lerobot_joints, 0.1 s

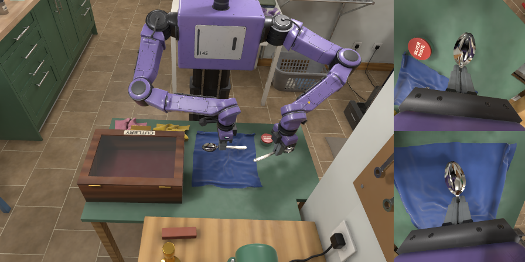R joints 58 16 101 97 -82 -116 21, 417 26 48, 0 1 -100, -100 -8 -1, 6. L joints 72 62 91 112 -74 -95 12, 453 247 68, 0 -1 -100, 93 37 0, 6. Torso joints 834. Base. Camera 1150 -117 931, -68 3 -73, 0 100 4
{"right_j1.pos": 58.2, "right_j2.pos": 15.6, "right_j3.pos": 100.9, "right_j4.pos": 97.1, "right_j5.pos": -81.7, "right_j6.pos": -116.0, "right_j7.pos": 21.2, "right_grip.pos": 6, "left_j1.pos": 72.3, "left_j2.pos": 61.9, "left_j3.pos": 91.4, "left_j4.pos": 112.4, "left_j5.pos": -74.4, "left_j6.pos": -95.4, "left_j7.pos": 11.9, "left_grip.pos": 7, "t1.pos": 833.9, "forward.pos": 0.0, "left.pos": 0.0, "turn_left.pos": 0.0}

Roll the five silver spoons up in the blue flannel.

{"right_j1.pos": 57.7, "right_j2.pos": 14.7, "right_j3.pos": 100.6, "right_j4.pos": 94.7, "right_j5.pos": -82.9, "right_j6.pos": -115.0, "right_j7.pos": 20.2, "right_grip.pos": 3, "left_j1.pos": 72.4, "left_j2.pos": 62.0, "left_j3.pos": 91.4, "left_j4.pos": 112.5, "left_j5.pos": -74.3, "left_j6.pos": -95.5, "left_j7.pos": 12.0, "left_grip.pos": 4, "t1.pos": 834.0, "forward.pos": 0.0, "left.pos": 0.0, "turn_left.pos": 0.0}
